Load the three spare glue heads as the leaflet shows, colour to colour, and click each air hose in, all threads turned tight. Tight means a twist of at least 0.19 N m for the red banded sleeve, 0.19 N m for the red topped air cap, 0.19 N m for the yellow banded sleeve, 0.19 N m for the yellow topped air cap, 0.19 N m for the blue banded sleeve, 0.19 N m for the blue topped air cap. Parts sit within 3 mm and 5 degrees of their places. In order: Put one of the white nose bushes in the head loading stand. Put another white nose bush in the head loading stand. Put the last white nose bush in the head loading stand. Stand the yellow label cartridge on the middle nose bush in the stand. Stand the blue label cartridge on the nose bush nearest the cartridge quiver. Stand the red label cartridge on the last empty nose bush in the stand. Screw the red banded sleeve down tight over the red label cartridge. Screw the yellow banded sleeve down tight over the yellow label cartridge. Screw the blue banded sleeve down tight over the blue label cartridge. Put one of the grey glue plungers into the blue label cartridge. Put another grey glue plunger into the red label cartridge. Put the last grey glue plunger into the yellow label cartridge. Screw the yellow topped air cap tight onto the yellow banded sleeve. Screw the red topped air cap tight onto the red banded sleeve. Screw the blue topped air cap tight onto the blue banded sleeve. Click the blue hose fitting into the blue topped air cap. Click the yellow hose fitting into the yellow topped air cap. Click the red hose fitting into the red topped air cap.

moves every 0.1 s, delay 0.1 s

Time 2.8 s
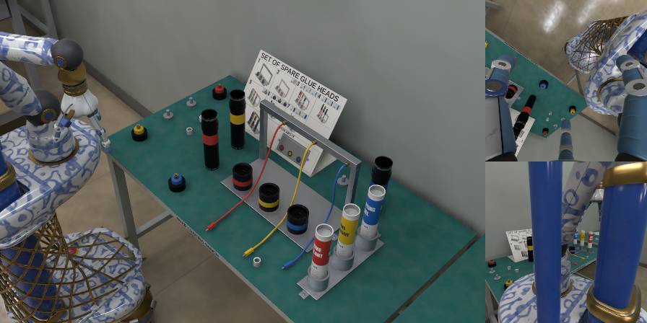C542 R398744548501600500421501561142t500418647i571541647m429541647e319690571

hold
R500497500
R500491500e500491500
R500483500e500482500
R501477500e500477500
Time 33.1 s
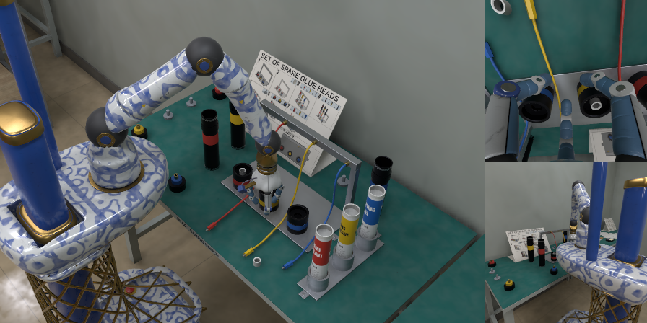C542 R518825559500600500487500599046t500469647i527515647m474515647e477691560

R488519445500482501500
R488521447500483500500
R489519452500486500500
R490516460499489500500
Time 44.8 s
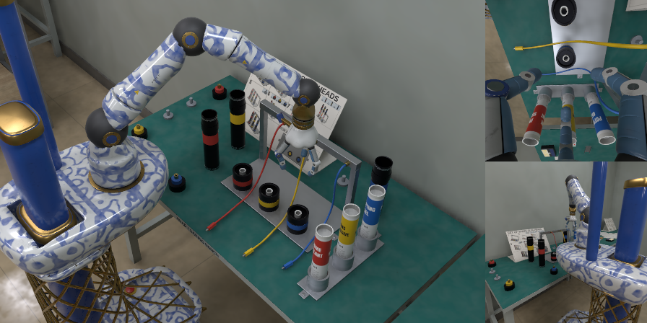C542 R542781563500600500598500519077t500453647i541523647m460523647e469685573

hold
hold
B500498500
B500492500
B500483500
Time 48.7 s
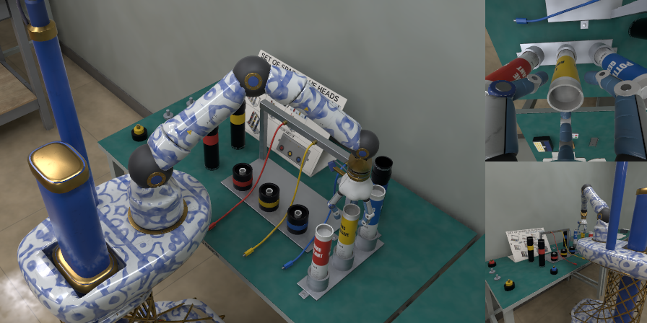C542 R576795526500600500598500518057t500464647i532518647m468518647e507690537

Rt500506500i495497500m505497500
R500501500t500506500i495497500m504497500
Rt500506500i495497500m504497500
Rt500501500i495497500m505497500
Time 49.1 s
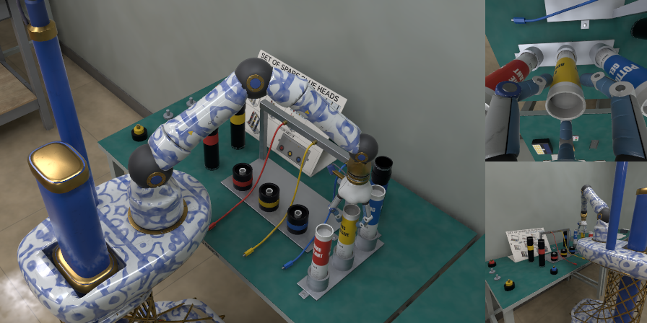C542 R576797526500600500598500518045t500471647i526515647m473516647e508691537

Rt500502499i498499499m502499499
R500500500t500514495i484491493m516491493
Rt500526488i471483482m530483483
Rt500533482i462478473m538478474
R500499500
R500495500
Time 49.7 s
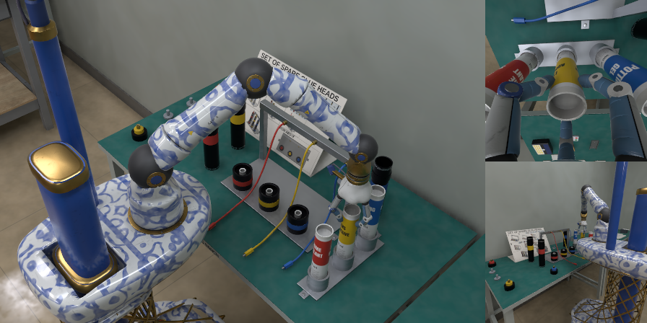C542 R576797526500600500598500518039t500474646i524514646m475515646e508691537

R500489500t500530484
R500480500
R499472501
R494466505
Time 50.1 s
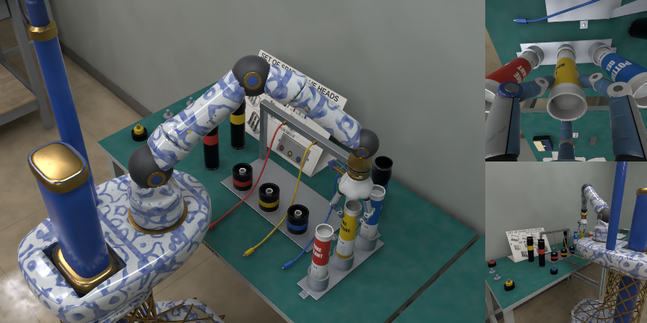C542 R576792526500600500598500518039t500474646i523514646m475515646e506689536

R488464510
R478468519
R469474527500499501500
R461481535
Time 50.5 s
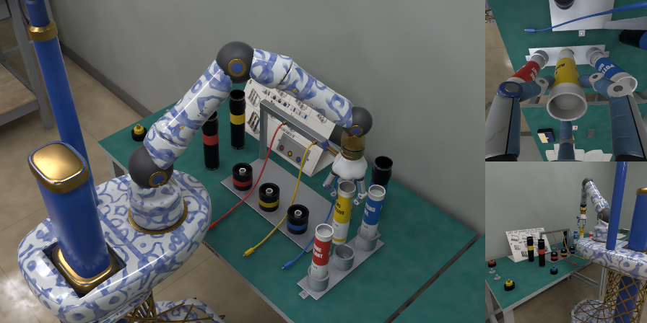C542 R569778532501600500598499518039t500474646i523514646m475515646e498680537

R456486540500499501500
R454490542500498501500
R454493543500497501500
R455497545500497501500e467487507
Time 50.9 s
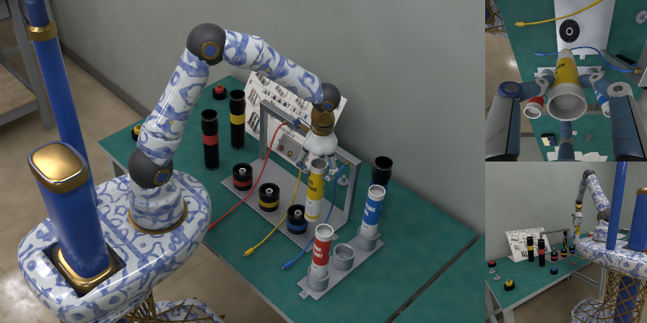C542 R550773548501600500598499521039t500474646i523514646m475515646e481670540

R458500547500497501500
R462503549500497501500
R465506549500497501500
R469508546500497501500
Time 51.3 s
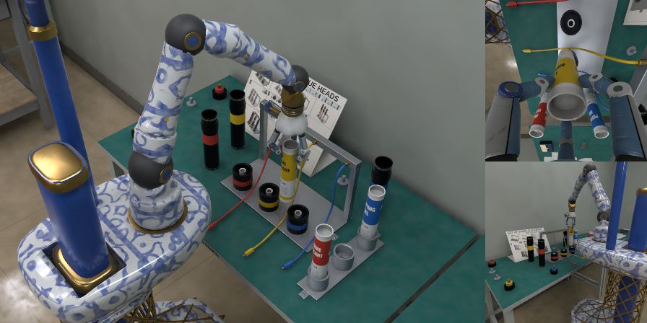C542 R532774568500600500597500525039t500474646i523514646m475515646e469666543

R475508540501497500500
R483506529501498500500
R490504518
R495501509
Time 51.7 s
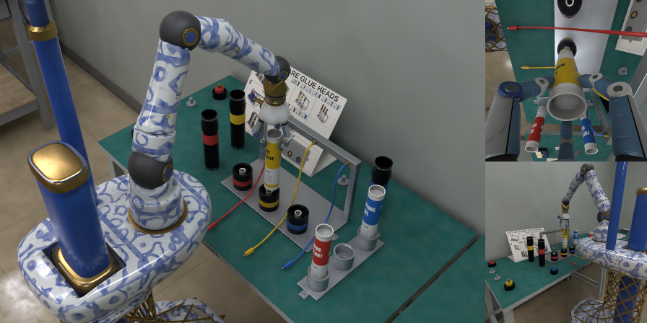C542 R522777583500600500596500528039t500474646i523514646m475515646e465667548

hold
hold
R500499499
hold
hold
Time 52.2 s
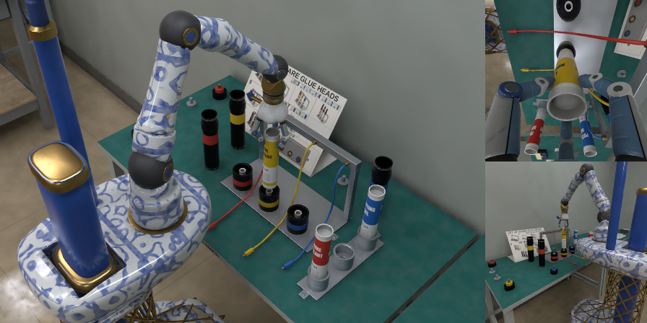C542 R521778584500600500596500528039t500474646i523514646m475515646e465667549

hold
R500498499
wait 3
R500500500
R499502500
R499503500500500499500
R500504500
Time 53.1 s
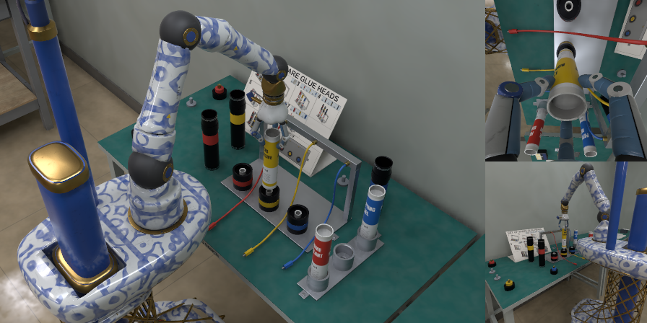C542 R521778584500600500596500528039t500474646i523514646m475515646e465667549

R500505500i463479474m537477474
R500505500
R499504500
R499504499
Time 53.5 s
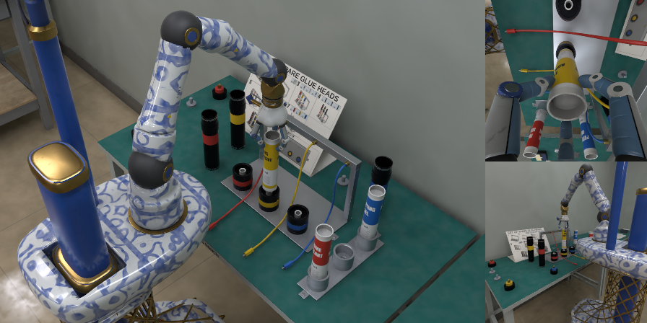C542 R521781584501600500596499528039t500474646i523514646m475515646e466668550

R500505499
R501504500
R500504500
R500505500
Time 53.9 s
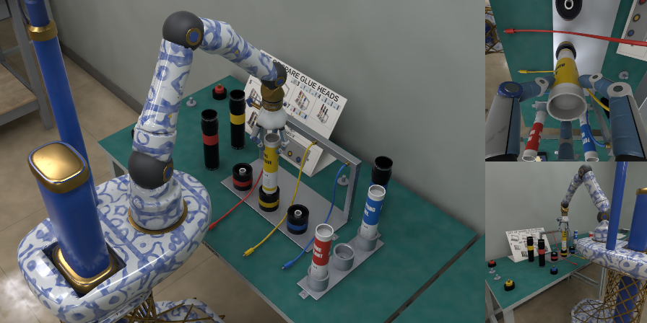C542 R521783584501600500596499528039t500474646i523514646m475515646e467669551

R500505500
R500504500
R500505500
R500499500
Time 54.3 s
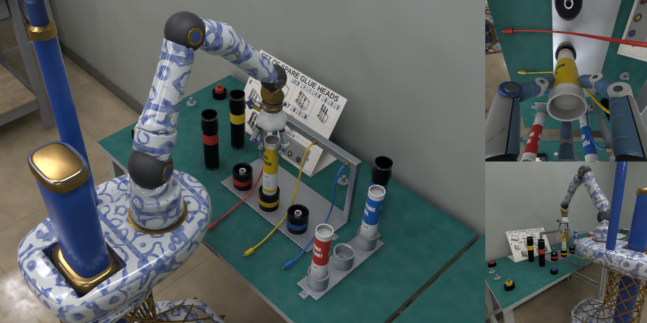C542 R521785584501600500596499528039t500474646i523514646m475515646e467669552

hold
hold
hold
Rt500529485m538478474
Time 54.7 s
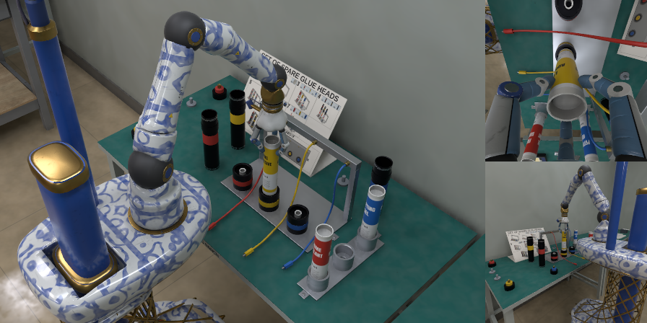C542 R521785584501600500596499528039t500474646i523514646m475515646e467669552

hold
R500500499t500523489i470483482m530483482
R500500499500502500500t500508497i489494496m511493496
R500500500500504500500t500499500i500500501m500500501
R500500500500506500500t500499500i501501500m499500500
R500500500499506500500t500499500i501501500m499501500
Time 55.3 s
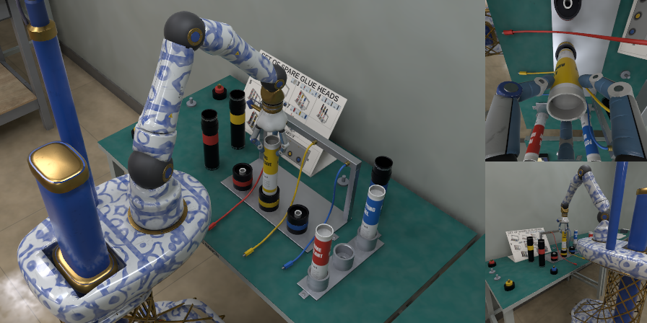C542 R521785584501600500597499525041t500473646i524515647m474515647e467669552

R500501500499506500500t500499499i501501499m499501499
R500500500500505500500t500494500i505503500m496502500
R500495500t500486501i511506500m489506500
R500490500500501500500t500483501i515508500m486507500
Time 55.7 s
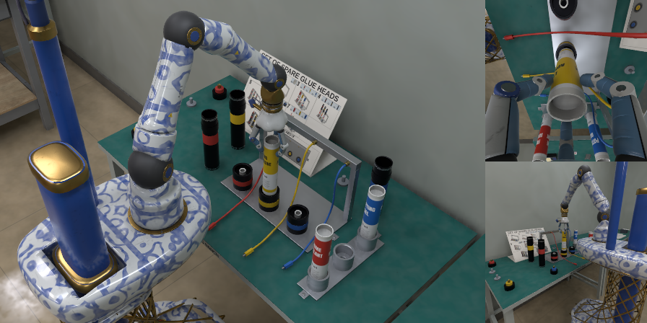C542 R521785584501600500599499517047t500470646i527516646m472517646e467670553

R501482499i511506500m490505500
R504474497
R512470492
R521471485
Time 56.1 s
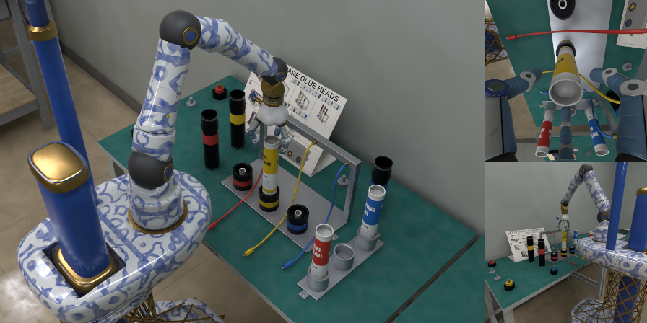C542 R522777584501600500599499516077t500454647i540523647m460523647e465667549

R533477477
R543485472500499501500
R549494469500498501500
R553500467500498500500
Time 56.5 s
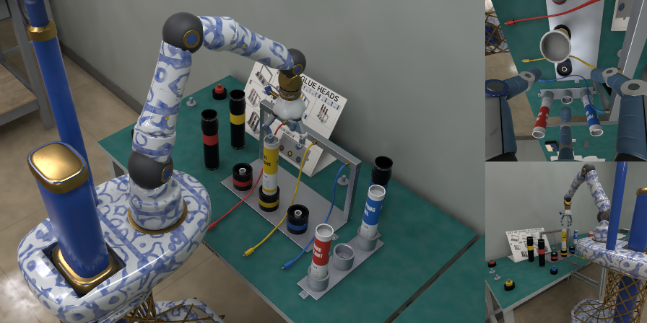C542 R535767575500600500599500517078t500453647i540524647m459523647e469667546

R554505467500498499500
R554509468500497499500
R555512470500497499500
R554515472500497499500
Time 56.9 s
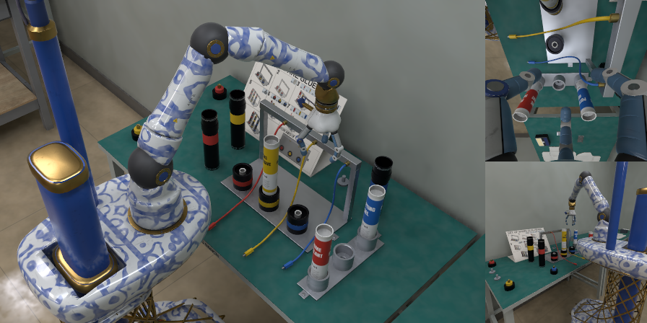C542 R559769562500600500598500521078t500453647i540524647m459523647e485675547

R554518473500497499500
R553519474500497499500
R548519477500497499500
R541517482500497499500
